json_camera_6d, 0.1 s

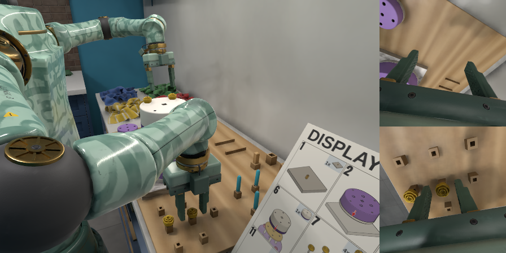R 6 182 538, 1 91 41, 91 -17 37, 41. L -104 -157 947, 11 96 26, 79 -25 57, 80. Base. Camera 431, -1 -91 -40
{"right": {"position": [0.006, 0.182, 0.538], "rotation": [-0.407, -0.368, 0.836, 0.914, -0.174, 0.368], "gripper": 0.041}, "left": {"position": [-0.104, -0.157, 0.947], "rotation": [-0.609, -0.138, 0.781, 0.785, -0.246, 0.568], "gripper": 0.080}, "base": [0.000, 0.000, 0.000]}

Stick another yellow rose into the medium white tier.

{"right": {"position": [0.006, 0.182, 0.538], "rotation": [-0.407, -0.368, 0.836, 0.914, -0.174, 0.368], "gripper": 0.001}, "left": {"position": [-0.104, -0.157, 0.947], "rotation": [-0.609, -0.138, 0.781, 0.785, -0.246, 0.568], "gripper": 0.080}, "base": [0.000, 0.000, 0.000]}
